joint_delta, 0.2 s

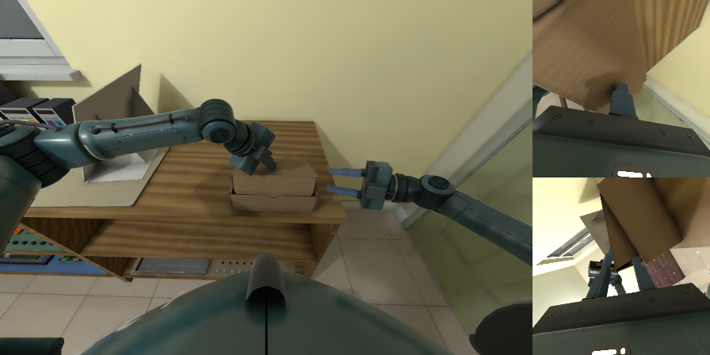R joints 17 67 -32 111 145 -39 24, 437 -176 922, 33 93 -16, -37 -3 -93, 40. L joints 86 32 -86 109 71 -59 128, 485 -14 938, 36 -49 -79, 60 -53 60, 0. Torso joints 330. Base. Head 0 45. Camera 110 0 1260, 71 0 -71, 0 -100 0

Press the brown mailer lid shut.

R571549455525433518605500 L491502495506487504506501 B500500500
